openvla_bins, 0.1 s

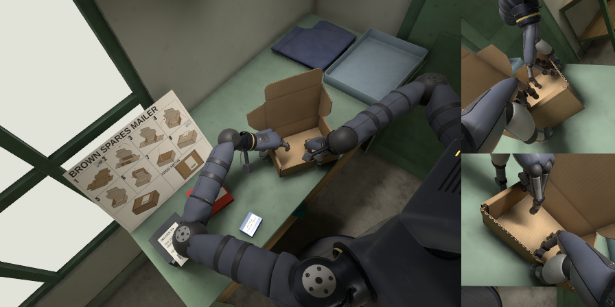R 301 33 963, 22 66 71, -35 -63 69, 36, tips 17 41 123, 22 56 125, 4 128 120, -12 51 121, -28 50 109. L 165 0 983, 37 37 85, -88 42 20, 43, tips 15 -8 124, 15 -85 125, 6 -46 74, -9 -39 63, -21 -40 58. Camera 1712, -14 -50 -86

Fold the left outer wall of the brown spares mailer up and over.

128 128 128 128 128 128 57 128 128 128 128 128 128 128 128 128 128 128 128 128 128 128 127 126 124 128 126 128 72 128 128 128 128 128 128 128 128 128 128 128 128 128 128 128
